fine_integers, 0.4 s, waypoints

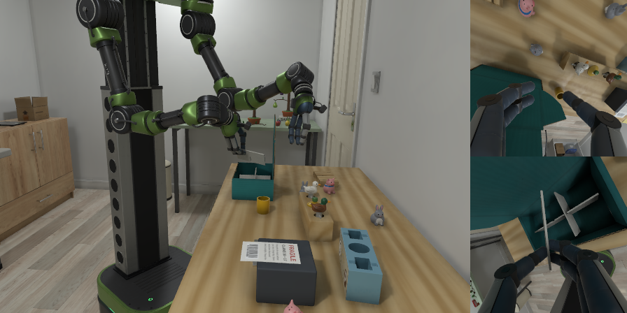R 486 74 151, 0 50 -87, 20 -85 -49, 0, tips 0 -8 145, 12 6 146, -12 6 146. L 691 128 210, 4 -22 -98, 79 -59 17, 43, tips 0 31 146, 12 -30 146, -12 -30 146. Base. Camera 1280 -813 423, -66 71 -24, 73 68 1
48588,7407,15089,-26107,-2585,-748,0,0,-849,14484,1152,647,14643,-1151,631,14646,69106,12760,20974,26244,12928,-856,4328,0,3071,14557,1151,-2956,14647,-1152,-2978,14640,0,0,0

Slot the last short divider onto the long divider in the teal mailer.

48998,8976,14273,-28943,-8523,-4200,0,0,323,13916,1151,-369,14216,-1152,-325,14199,69010,12787,20935,26268,12946,-879,4353,0,3047,14556,1151,-3018,14698,-1152,-2920,14693,5,4,2
